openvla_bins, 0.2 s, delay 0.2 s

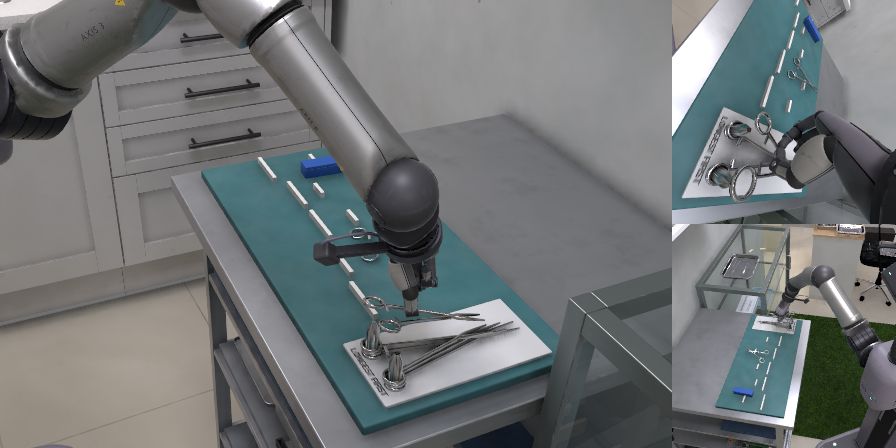R 88 100 910, 16 92 35, 10 -37 92, 0, tips 14 32 90, 16 44 92, 6 38 53, -9 36 47. Base. Camera 664, 3 -83 -55

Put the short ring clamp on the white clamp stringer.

129 130 129 142 125 115 0 128 128 128 128 128 128 128 128 128 128 128 128 128 128 128
